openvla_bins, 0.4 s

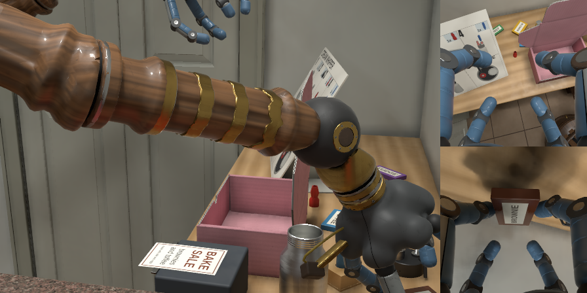R 275 185 795, 56 71 43, 31 -66 69, 72, tips 0 -48 178, 50 2 178, 0 44 177, -44 0 177. L 6 -259 1230, 64 77 -8, 14 -22 -97, 90, tips 0 55 179, 55 0 178, 0 -54 178, -54 0 178. Base. Camera 494, 0 -95 -30

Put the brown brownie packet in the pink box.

125 123 123 128 128 128 90 128 128 128 128 127 128 128 128 128 128 128 128 128 128 128 128 128 128 117 128 128 128 128 128 128 128 128 128 128 128 128 128 128 128
